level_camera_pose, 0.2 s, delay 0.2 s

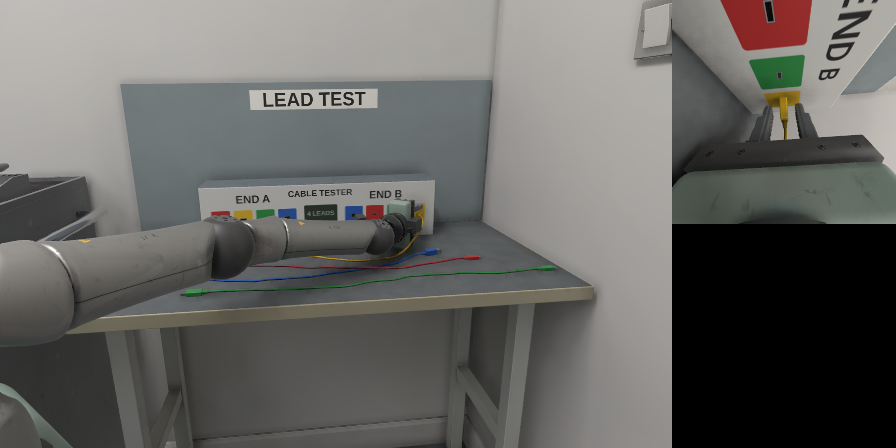R 204 269 1052, 55 0 84, 0 -100 0, 32. Camera 334, 0 27 96, 100 2 0
R551567513555500584500400500032

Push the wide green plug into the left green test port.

R545565508555501583502400500032
